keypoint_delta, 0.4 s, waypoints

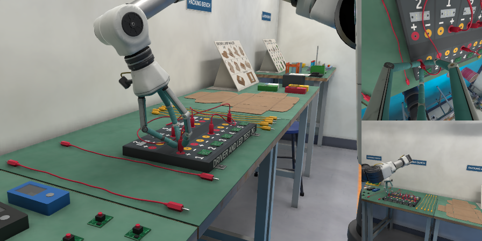R -3 247 767, 38 91 18, 83 -42 36, 15, tips 0 -11 197, 13 7 199, -14 7 199. Base. Camera 1102, 0 25 97, 100 -1 0

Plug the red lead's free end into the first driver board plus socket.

R541488519428510466426534465t500499503i498500501m504499500 B500501500
